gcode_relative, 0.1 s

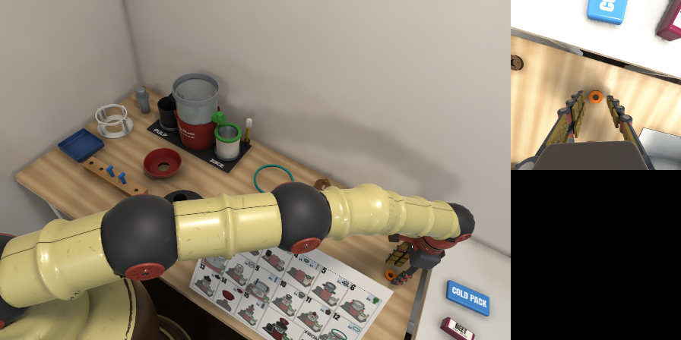R 517 -682 45, 0 1 -100, -99 -17 0, 46. Base. Camera 8 -369 904, 61 17 -78, 37 -92 9

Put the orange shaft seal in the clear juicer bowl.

G91 G1 X0.0 Y0.5 Z-0.2
